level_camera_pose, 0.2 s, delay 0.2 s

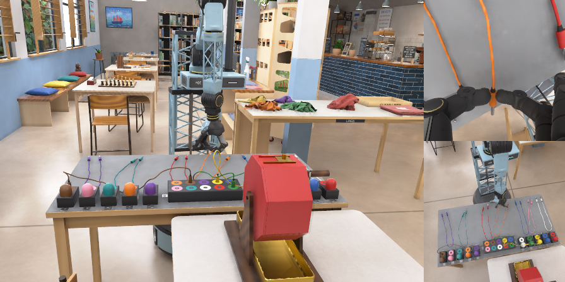R 32 570 1611, 7 99 13, -84 -1 54, 6, tips 0 -18 157, 30 107 171, 0 12 160, -30 95 176. Base. Camera 614, 1 31 95, 100 -4 0
R508643653507599513416499554006t500500500i500500500m500500500r500500500 B500500500

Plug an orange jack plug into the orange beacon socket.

R494631638496600493415500552000t500507497m500490494
